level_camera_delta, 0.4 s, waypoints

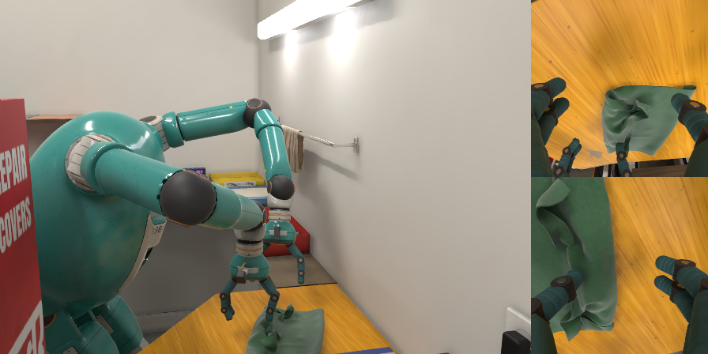R -38 524 1105, -1 100 1, -99 -1 16, 75, tips 0 -46 145, 12 45 147, -12 45 147. L 28 501 1272, -5 96 -28, 99 1 -17, 110, tips 0 64 145, 12 -63 147, -12 -63 147. Base. Camera 1276, 0 18 98, 100 0 0

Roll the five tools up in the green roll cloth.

R503509510500500500501t500500500i500500500m500500500 L510510520491500502501t500500500i500500500m500500500 B500500500
